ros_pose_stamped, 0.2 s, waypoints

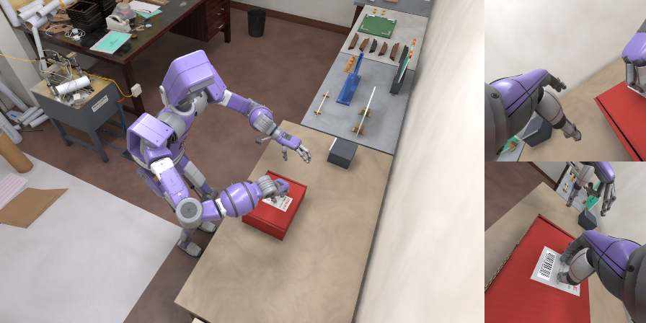R 542 -39 99, 9 -1 -100, 21 98 1, 24, tips 14 28 124, 24 66 125, 6 67 125, -10 40 66. L 554 144 169, 45 -1 -89, -89 3 -45, 96, tips 15 10 123, 24 -102 126, 7 -104 126, -10 -40 66. Base. Camera 737 -795 1269, -28 57 -77, 90 44 1
right_pose: {position: {x: 0.5420, y: -0.0386, z: 0.0995}, orientation: {x: 0.104, y: 0.994, z: 0.002, w: 0.044}}
right_gripper: {position: 0.0238}
right_thumb: {thumb_x: 0.0142, thumb_y: 0.0276, thumb_z: 0.1243}
right_index: {index_x: 0.0237, index_y: 0.0661, index_z: 0.1254}
right_middle: {middle_x: 0.0060, middle_y: 0.0665, middle_z: 0.1254}
right_ring: {ring_x: -0.0100, ring_y: 0.0404, ring_z: 0.0657}
left_pose: {position: {x: 0.5538, y: 0.1436, z: 0.1693}, orientation: {x: -0.676, y: 0.699, z: -0.167, w: 0.162}}
left_gripper: {position: 0.0960}
left_thumb: {thumb_x: 0.0150, thumb_y: 0.0100, thumb_z: 0.1234}
left_index: {index_x: 0.0238, index_y: -0.1021, index_z: 0.1255}
left_middle: {middle_x: 0.0067, middle_y: -0.1044, middle_z: 0.1255}
left_ring: {ring_x: -0.0100, ring_y: -0.0401, ring_z: 0.0655}
base: {forward: 0.0000, left: 0.0000, turn_left: 0.000}

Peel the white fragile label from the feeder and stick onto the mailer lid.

right_pose: {position: {x: 0.5242, y: -0.0387, z: 0.1065}, orientation: {x: 0.103, y: 0.994, z: 0.001, w: 0.043}}
right_gripper: {position: 0.0242}
right_thumb: {thumb_x: 0.0146, thumb_y: 0.0267, thumb_z: 0.1249}
right_index: {index_x: 0.0240, index_y: 0.0666, index_z: 0.1256}
right_middle: {middle_x: 0.0059, middle_y: 0.0667, middle_z: 0.1254}
right_ring: {ring_x: -0.0100, ring_y: 0.0404, ring_z: 0.0666}
left_pose: {position: {x: 0.5762, y: 0.1808, z: 0.1809}, orientation: {x: -0.681, y: 0.704, z: -0.145, w: 0.140}}
left_thumb: {thumb_x: 0.0149, thumb_y: 0.0123, thumb_z: 0.1235}
left_index: {index_x: 0.0238, index_y: -0.1059, index_z: 0.1249}
left_middle: {middle_x: 0.0066, middle_y: -0.1061, middle_z: 0.1254}
left_ring: {ring_x: -0.0100, ring_y: -0.0404, ring_z: 0.0652}
base: {forward: 0.0002, left: -0.0002, turn_left: 0.000}
